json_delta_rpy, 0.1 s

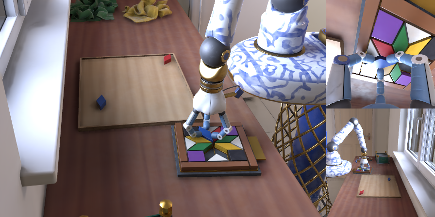R 350 225 27, 0 0 -100, 27 96 0, 31, tips 0 -24 132, 21 11 132, -20 11 132. Base. Camera 640 1050 667, -17 -82 -54, -98 18 3

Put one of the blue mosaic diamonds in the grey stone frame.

{"arm": {"grip": 0.19, "index": {"index_x": 1.1, "index_y": 0.6, "index_z": 0.6}, "middle": {"middle_x": -1.1, "middle_y": 0.1, "middle_z": 0.2}}}
